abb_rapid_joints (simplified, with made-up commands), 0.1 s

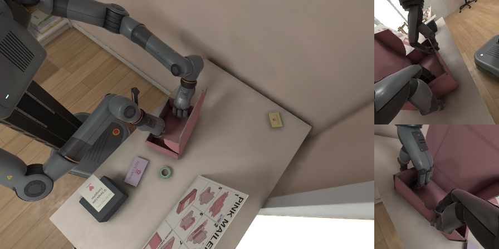R joints 35 21 -57 100 17 -84 70, 524 30 44, -17 8 -98, 98 -1 -17, 0, tips 17 37 123, 24 52 125, 6 51 125, -13 48 121. L joints 42 36 -39 74 82 -78 -67, 599 161 22, 1 9 -100, 8 99 9, 35, tips 17 -23 124, 26 -78 125, 6 -71 125, -15 -70 121. Torso joints 617. Base. Camera 724 -257 878, -8 37 -92, 97 25 1
T_ROB_R: MoveAbsJ [34.6,21.3,-57.4,100.5,16.8,-84.4,70.3], v10, fine, tool0;
T_ROB_R: g_MoveTo 0.0;
T_ROB_R: Set_thumb [16.6,37.2,123.4];
T_ROB_R: Set_index [23.9,51.8,124.8];
T_ROB_R: Set_middle [5.6,51.2,125.0];
T_ROB_R: Set_ring [-12.6,47.9,121.1];
T_ROB_L: MoveAbsJ [42.4,36.2,-38.5,73.6,82.3,-77.8,-67.4], v10, fine, tool0;
T_ROB_L: g_MoveTo 34.7;
T_ROB_L: Set_thumb [16.7,-23.1,123.5];
T_ROB_L: Set_index [26.4,-78.1,124.7];
T_ROB_L: Set_middle [5.6,-70.6,124.6];
T_ROB_L: Set_ring [-14.7,-70.4,120.5];
Set_torso [616.9];
Set_base [0.0,0.0,0.0];

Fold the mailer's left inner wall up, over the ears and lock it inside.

T_ROB_R: MoveAbsJ [34.5,21.2,-57.6,100.2,17.1,-84.0,70.1], v30, fine, tool0;
T_ROB_R: Set_thumb [20.5,66.5,110.2];
T_ROB_R: Set_index [21.9,29.8,113.7];
T_ROB_R: Set_middle [5.6,49.1,124.1];
T_ROB_R: Set_ring [-12.6,46.8,120.3];
T_ROB_L: MoveAbsJ [43.9,38.2,-39.0,76.5,83.1,-79.3,-65.1], v150, fine, tool0;
T_ROB_L: g_MoveTo 50.7;
T_ROB_L: Set_thumb [16.7,-15.4,123.5];
T_ROB_L: Set_index [27.4,-87.3,124.7];
T_ROB_L: Set_middle [5.6,-77.9,124.6];
T_ROB_L: Set_ring [-15.7,-78.1,120.5];
